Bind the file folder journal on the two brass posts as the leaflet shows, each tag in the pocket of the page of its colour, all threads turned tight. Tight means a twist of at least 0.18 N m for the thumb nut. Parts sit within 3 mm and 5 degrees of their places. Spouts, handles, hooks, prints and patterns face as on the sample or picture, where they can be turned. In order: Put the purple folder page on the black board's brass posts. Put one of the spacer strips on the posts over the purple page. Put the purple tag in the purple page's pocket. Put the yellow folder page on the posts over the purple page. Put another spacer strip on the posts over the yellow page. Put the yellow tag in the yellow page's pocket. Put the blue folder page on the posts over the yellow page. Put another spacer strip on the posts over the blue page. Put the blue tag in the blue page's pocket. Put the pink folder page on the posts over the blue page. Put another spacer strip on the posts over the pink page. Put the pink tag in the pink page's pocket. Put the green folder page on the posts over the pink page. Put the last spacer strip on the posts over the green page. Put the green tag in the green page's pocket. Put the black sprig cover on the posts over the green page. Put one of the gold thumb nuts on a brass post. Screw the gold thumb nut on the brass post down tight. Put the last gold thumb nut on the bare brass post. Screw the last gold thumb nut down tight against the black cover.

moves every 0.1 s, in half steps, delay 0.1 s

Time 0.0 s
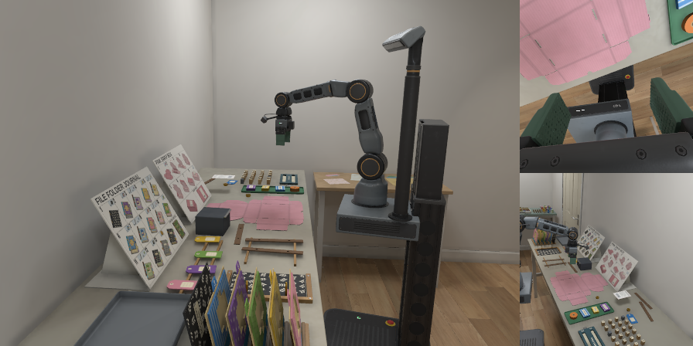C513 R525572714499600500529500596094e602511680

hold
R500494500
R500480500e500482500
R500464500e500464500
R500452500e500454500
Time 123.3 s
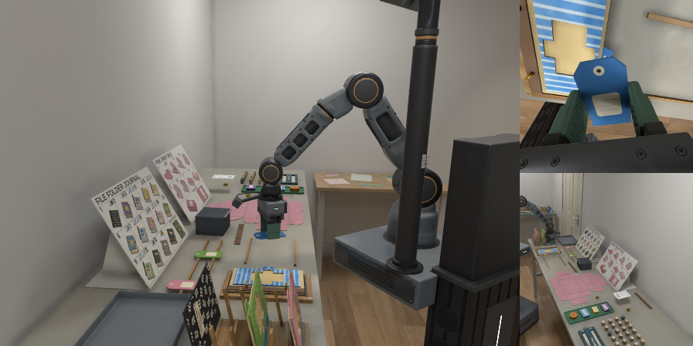C513 R508614531499600500467500594049e571507530

B491499517
R499500506
hold
hold
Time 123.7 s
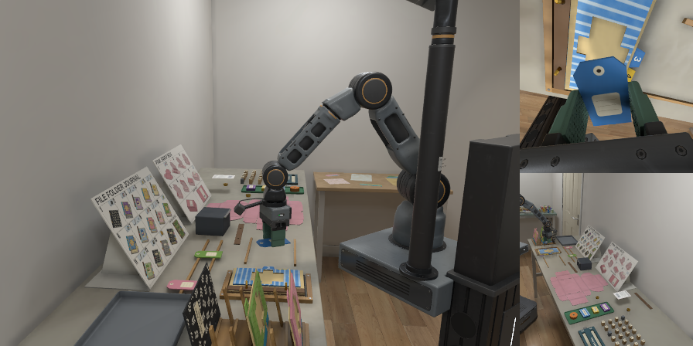C513 R510614524499600500463500593049e572507527

hold
hold
hold
R498516497500512500500
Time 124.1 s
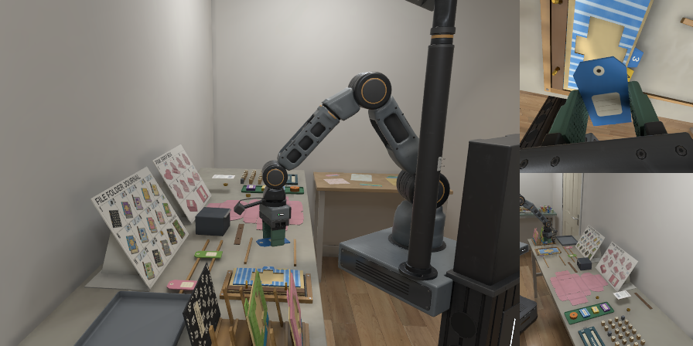C513 R510614524499600500463500593049e572507527

R495536494500526500500
R491560489500542500500
R490574488500552500500
R491566489498546501500
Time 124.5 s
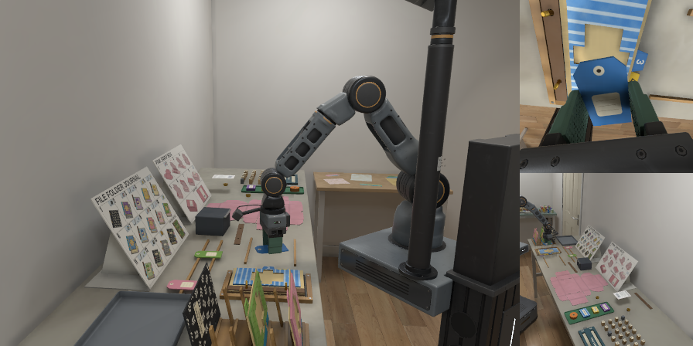C513 R508624522500600500486500599049e565513526

R494546492498534501500
R498522497
R499508498500506500500
R500500500
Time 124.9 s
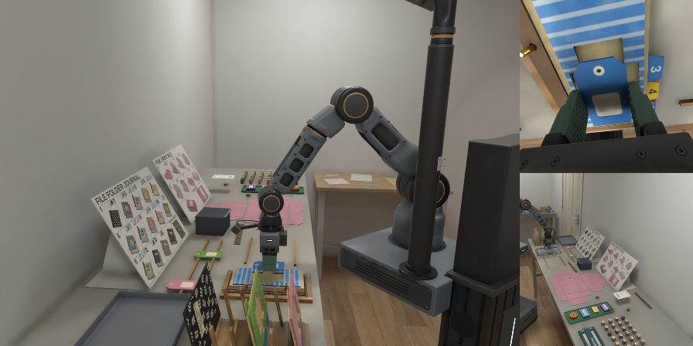C513 R507632521500600499506501600049e560516525

hold
hold
hold
R498518501
R496536501
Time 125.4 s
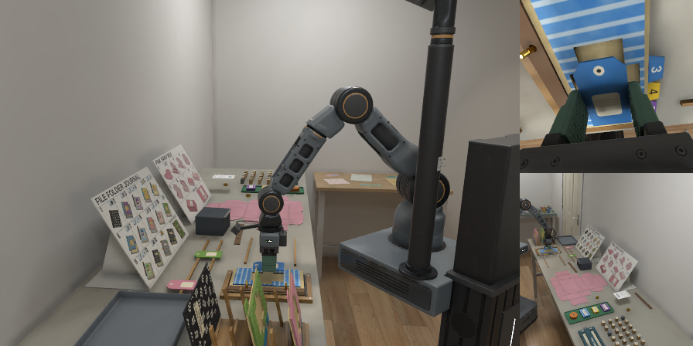C513 R507632521500600500507500600049e560517525

R496538501
R497530500
R500516500
hold
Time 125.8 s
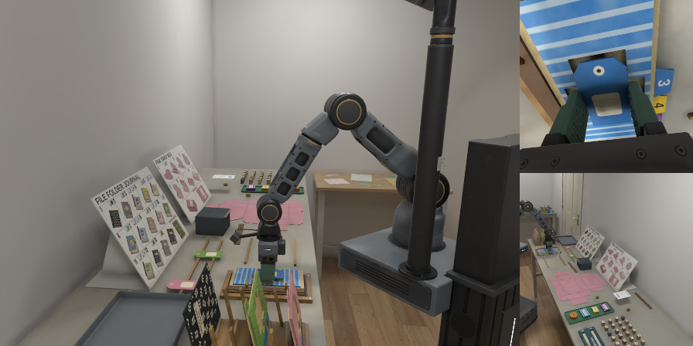C513 R506640521500600500507500600049e556521525

hold
hold
R500500500500500500511
hold
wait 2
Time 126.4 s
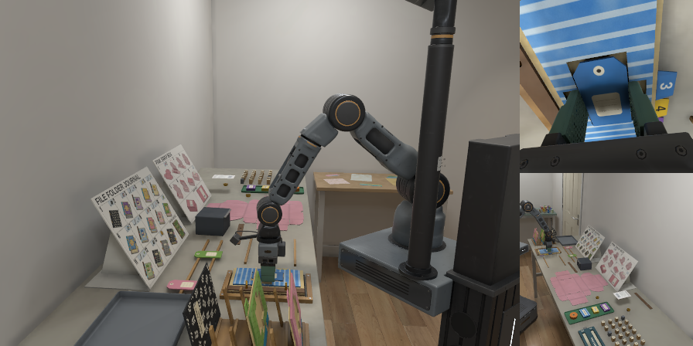C513 R506640521500600500507500600049e556521525

hold
hold
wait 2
R500482500
R500460497500496500464
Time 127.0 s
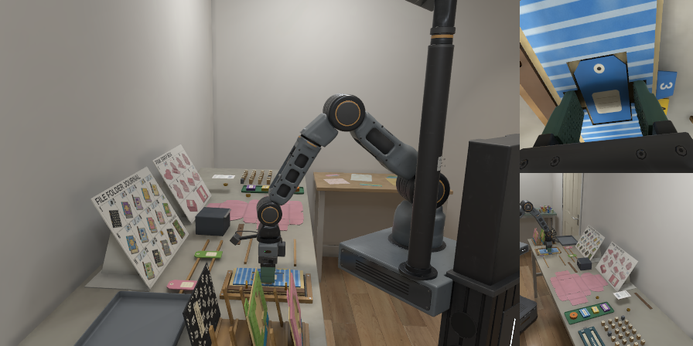C513 R506640521500600500507500600060e557520525

R503436482499484498500
R507422461498472497500
R509416444495460497500
R510420436493452495500
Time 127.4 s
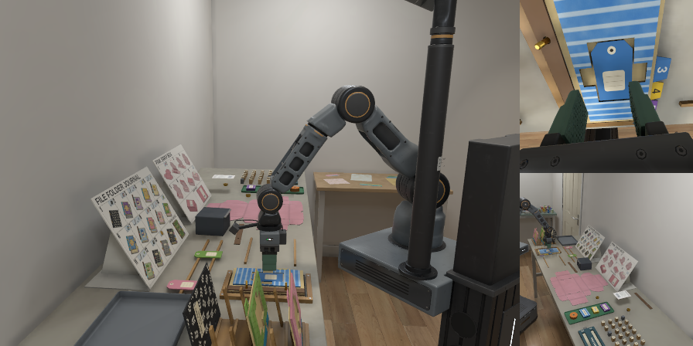C513 R507626515501600498492502600041e565512522

R512430429494446492500
R514440422494442492500
R513452418492438493500
R513464418491438492500
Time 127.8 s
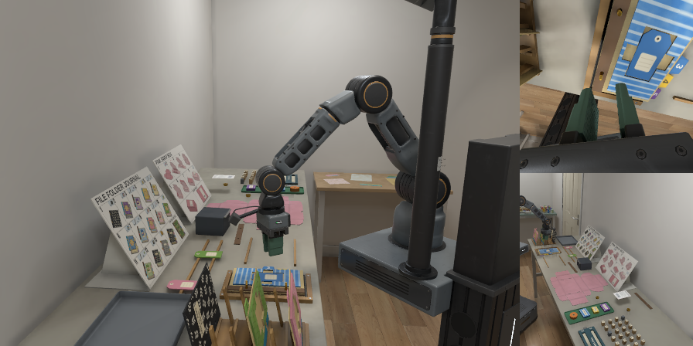C513 R510611500507600495453507588024e572508517

R513474418491438492500
R513480418492438493500
R515482419492438493500
R513484420492440493500
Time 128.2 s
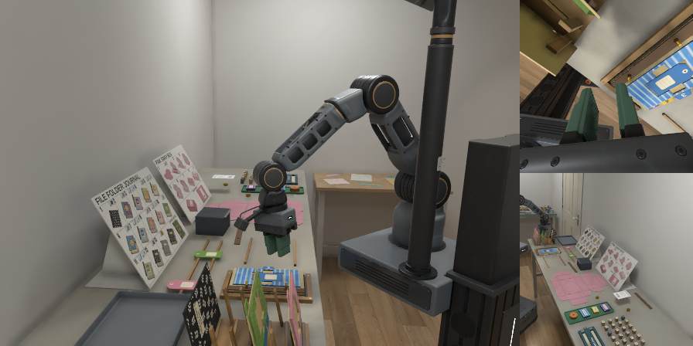C513 R513605482514599495419515557024e572510510

R513486420492440493500
R513486426492444493500
R509490441495456494500
R506494459496470495500
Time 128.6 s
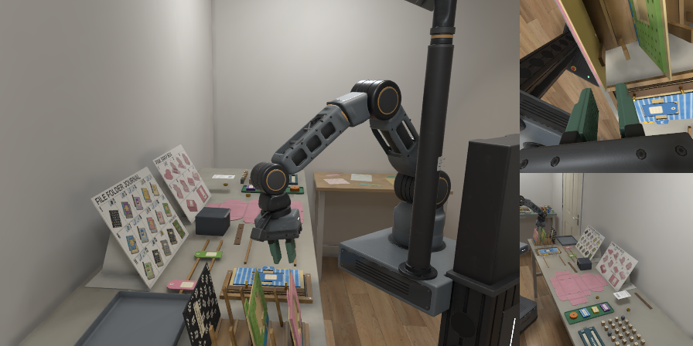C513 R516602465521598498404521517024e570513503

R504496479498484497500
hold
R501500502
hold
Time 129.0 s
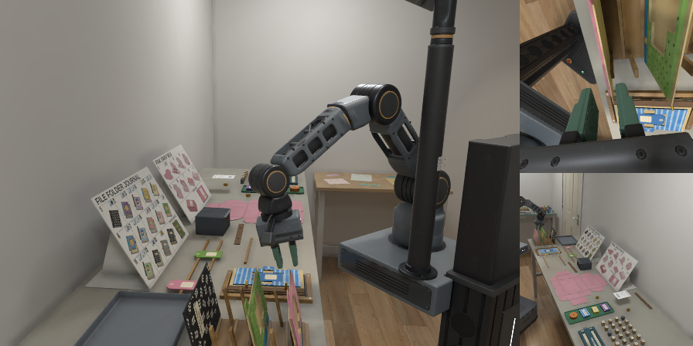C513 R517602461523597499403523507024e570514501

hold
hold
R505518496500500503500
R508536491
R509546493500500503500
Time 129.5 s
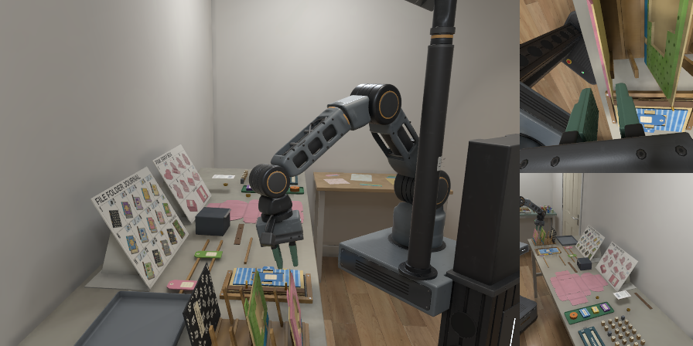C513 R517604461522598499403522507024e570515501

R510548497
R511546501
R508538501
R504522499
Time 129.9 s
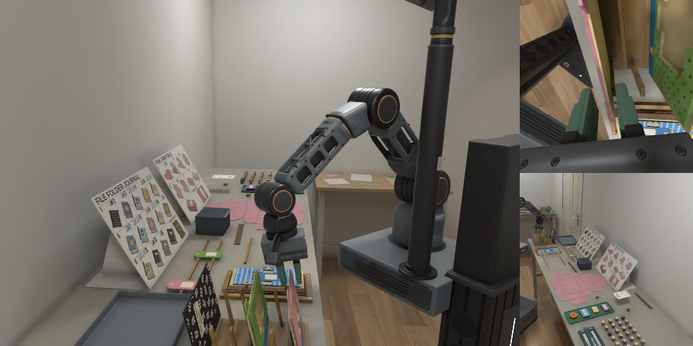C513 R520614460521598499403521507024e568517499

hold
hold
R500500500500500500476
hold
hold
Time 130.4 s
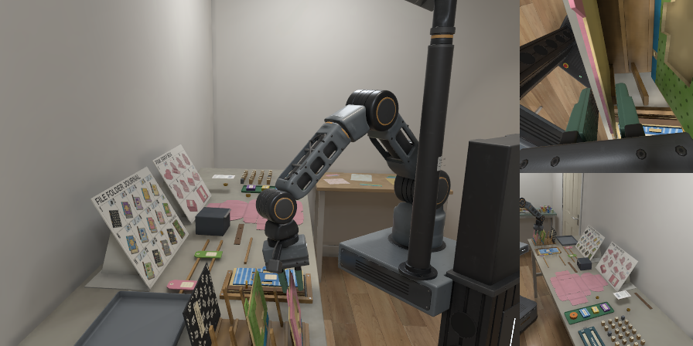C513 R520616460521598499403521507024e567518498

hold
hold
hold
hold
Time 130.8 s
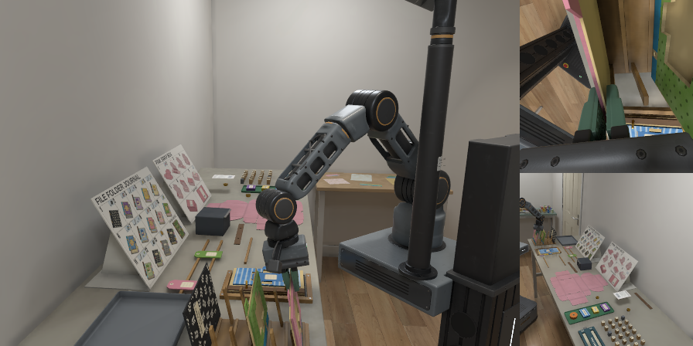C513 R520616460521598499403521507005e567518498

hold
R498482501
R497460505
R494440525
R493430549
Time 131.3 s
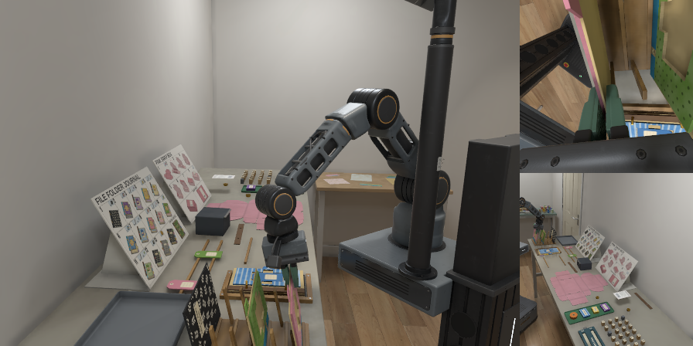C513 R519611461521598499402521507005e570514501

R492428570499502498500
R494434579498504497500
R497448587491512492500
R504462592483522485500
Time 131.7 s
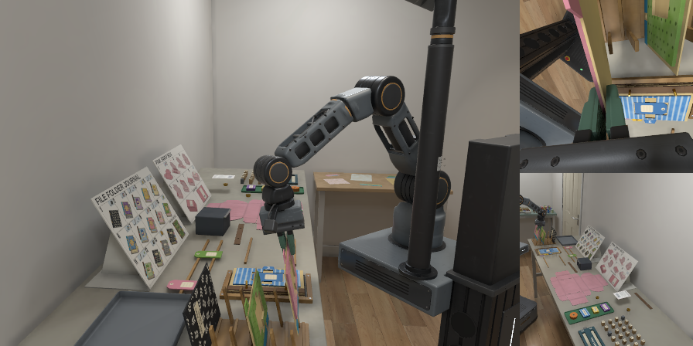C513 R518596476522597496403522509005e575507512

R508478593475532479500
R511492591472540474500
R513502587469544471500
R512506582468544472500
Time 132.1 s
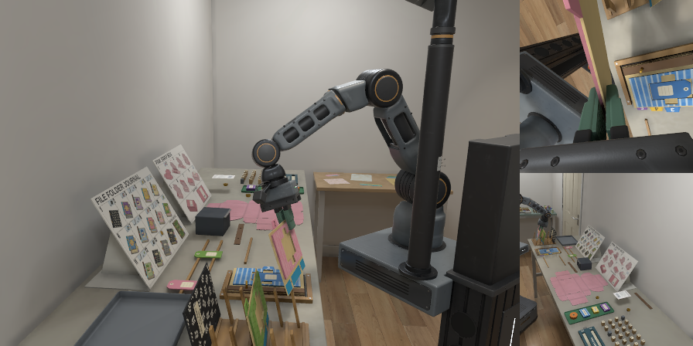C513 R519592496533590471413541527005e575505524

R510512577466544471500
R509516569466546471500
R507524561468546472500
R506530552468544472500
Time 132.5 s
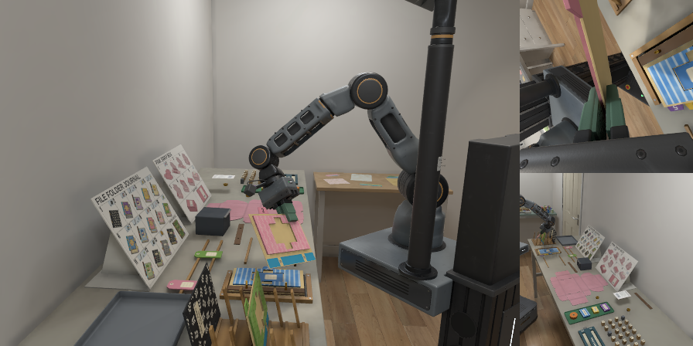C513 R521595512535571439436566539005e570509536

R504538543466544471500
R502544537468546469500
R501550530469546471500
R500554526468546472500
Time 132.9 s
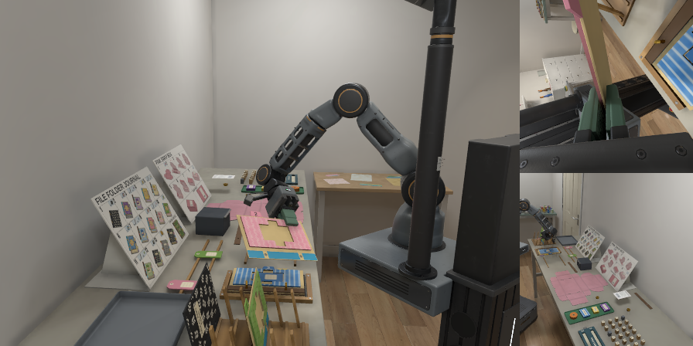C513 R522602520525549417462584538005e564515545

R499558521468544472500
R499556521469542474500
R499542518475534479500
R500528513484524487500
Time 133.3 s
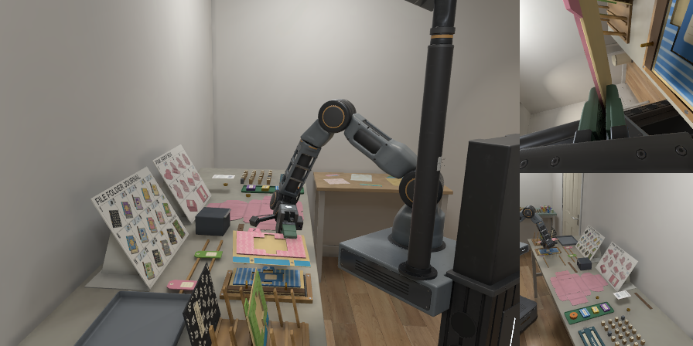C513 R522616526500522402495597522005e556530559

R499514506492512493500
hold
hold
hold
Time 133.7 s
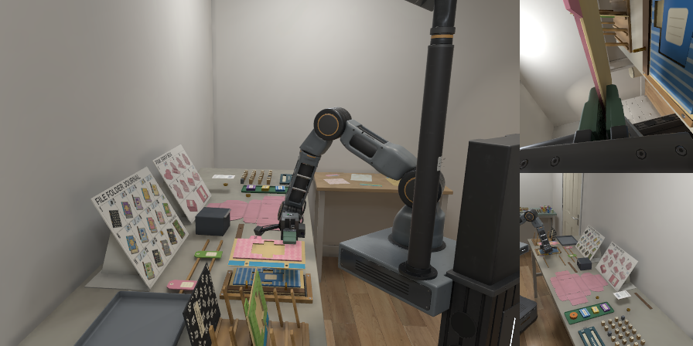C513 R522618527493517402501599517005e556532560

R499512498
R499526498500498500500
R499540498
R498544501
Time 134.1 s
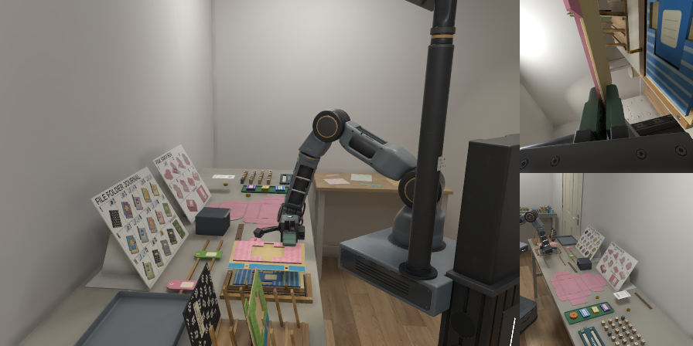C513 R521622527494517402501599517005e553537561

R500536500
R500526500
R500520500
R500518500
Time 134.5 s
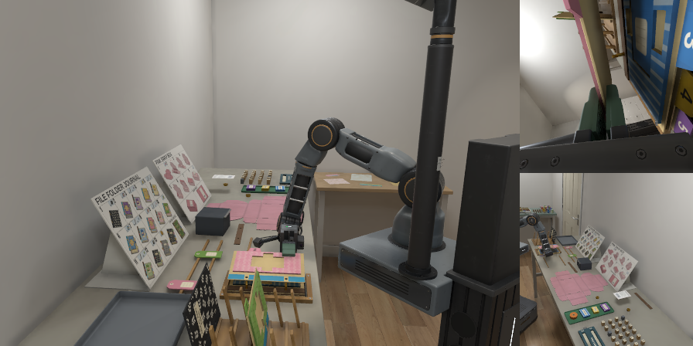C513 R521629527494517402501599517005e551542562

R500512500
hold
hold
hold
R500502500504498499500
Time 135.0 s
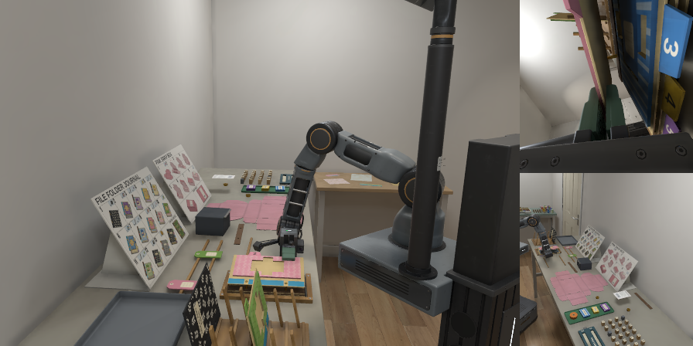C513 R521631527494517402501599517005e551543563

R499504498508498501500
R500504497511500501500
R500506497510502500500
R500504500507500499500
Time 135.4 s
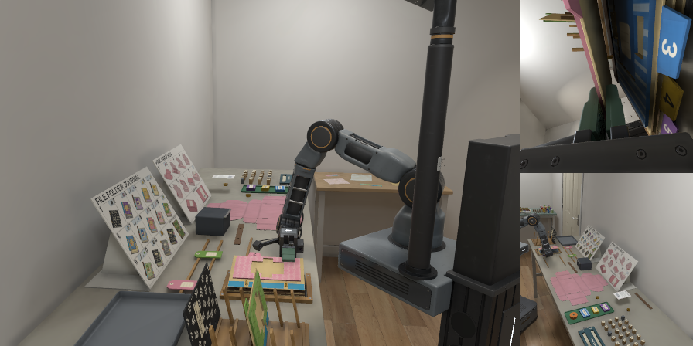C513 R521632527494524403501597524005e551541562

hold
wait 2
R500500500500500500534
hold
hold
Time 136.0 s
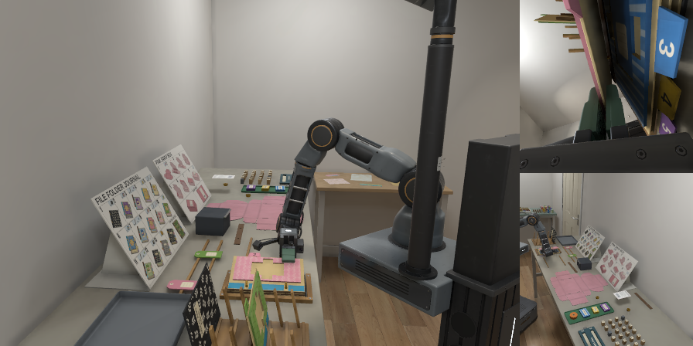C513 R521633527495525403501597525005e551541561

hold
hold
hold
hold
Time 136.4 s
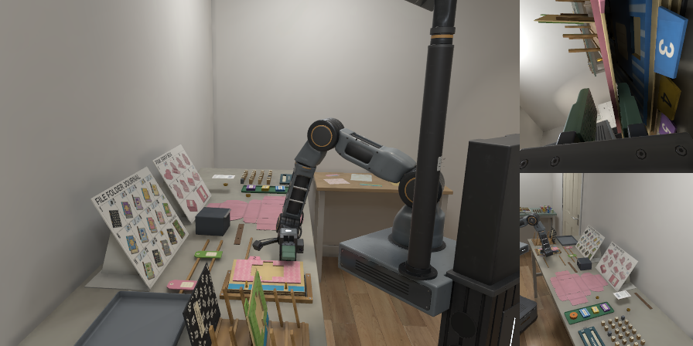C513 R521633527495525403501597525037e551541561

hold
hold
hold
R502498519
R502494542500502500494
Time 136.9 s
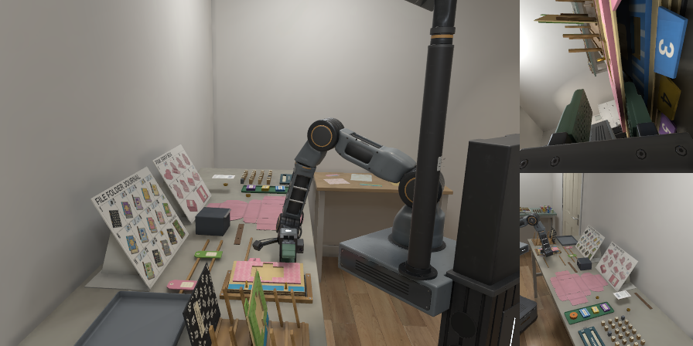C513 R521633528495525403501597525039e551541562

R497482561502504496500
R489472570508510491500
R472482574519524479500
R453498573529538469500
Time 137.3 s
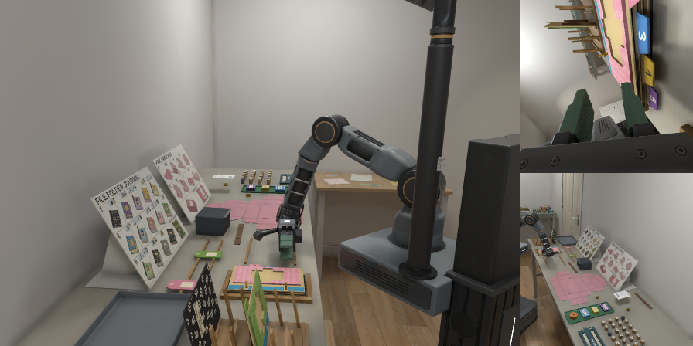C513 R518629542488532406511594531033e557537568

R445506572534544463500
R445506575534546463500
R446506576535546464500
R447508575535546464500
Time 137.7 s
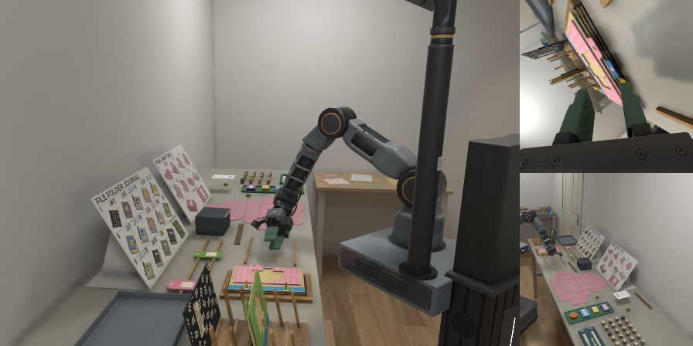C513 R507630558472559425547577543033e561531567

R447508575536546461500
R449508577536546461500
R449506577535544464500
R452506577535544464500
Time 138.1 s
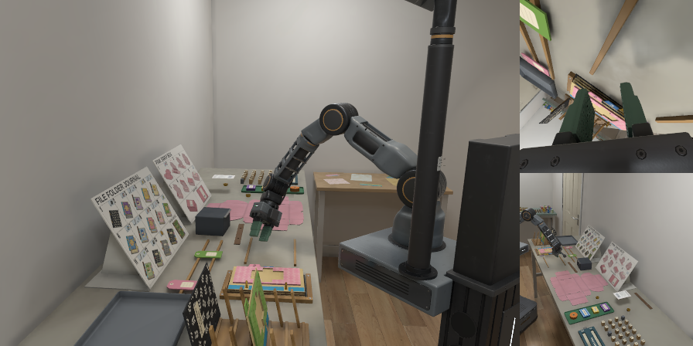C513 R496631575471583453579549538033e560530565

R452506577536546461500
R453504579536546461500
R454504577537544463500
R458504572535542464500
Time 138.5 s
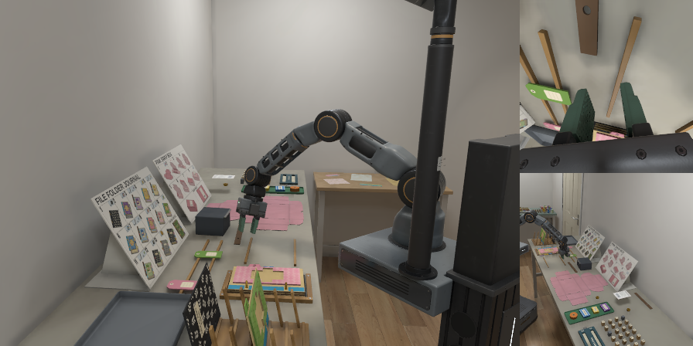C513 R485632592486598484597517516033e554537564

R468504556528536470500
R478504540519526479500
R491502520511512488500
hold
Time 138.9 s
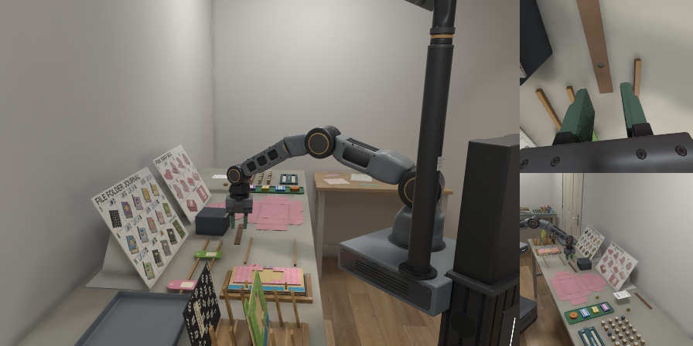C513 R480632600499600499600501498033e550547564

R500500500
hold
hold
R499516496
R497530493498502501500
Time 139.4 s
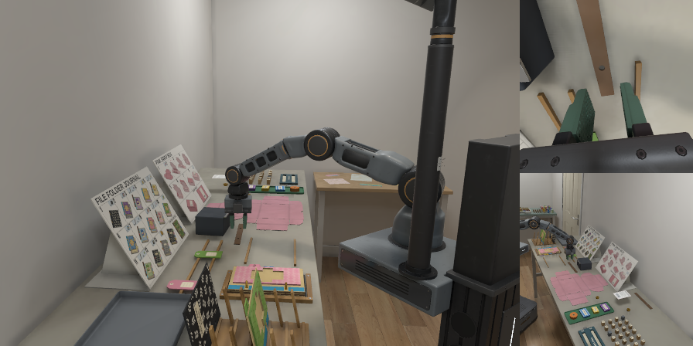C513 R480632601500600500600500498033e549549564

R495546491
R495554494500502500500
R498550494
R499534498
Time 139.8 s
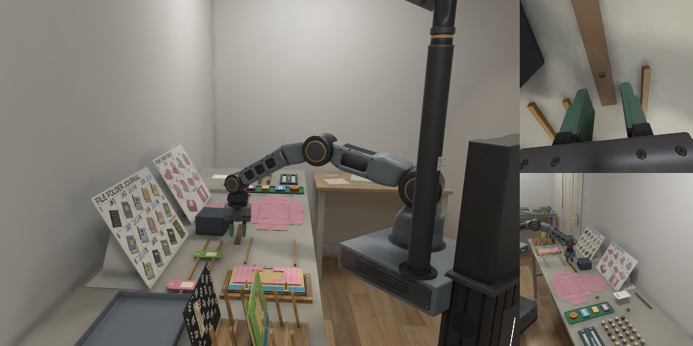C513 R479643599500600500600500497033e547556564

R500514500
R501504502
hold
R501502502500500500480
hold
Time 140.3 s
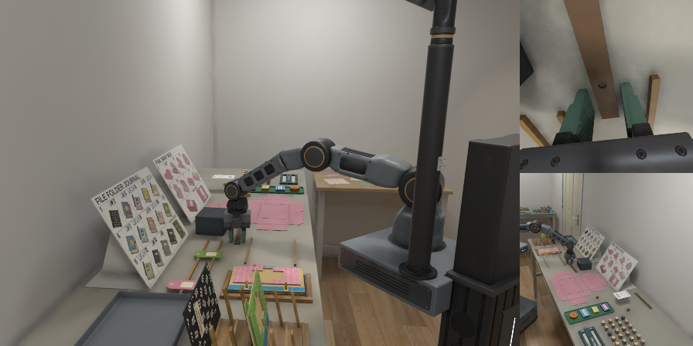C513 R479645599500600500600500497033e547557564

hold
hold
hold
hold
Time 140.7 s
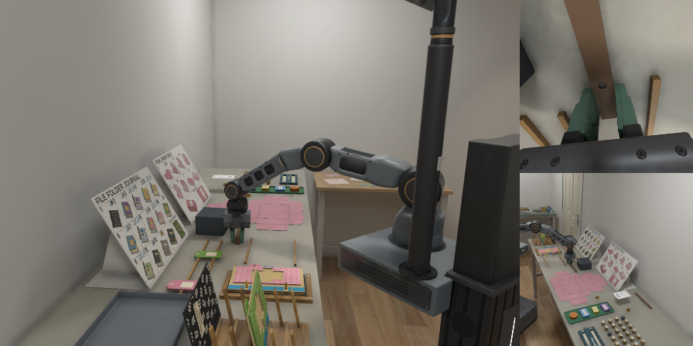C513 R479645599500600500600500497021e547557564

hold
R502502499500500500490
hold
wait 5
R500480500
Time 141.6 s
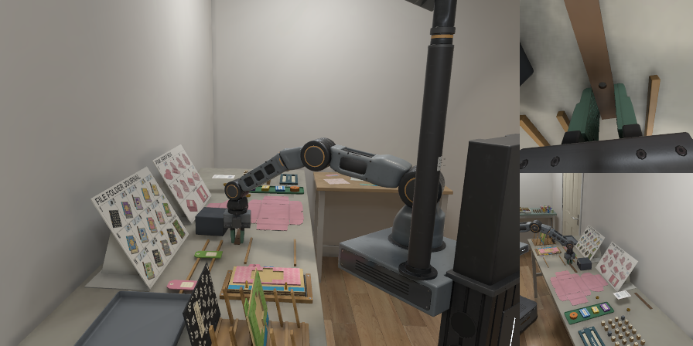C513 R479645599500600500600500497021e547557564

R500456500
R500422500
R502400499
R502388493500496500500
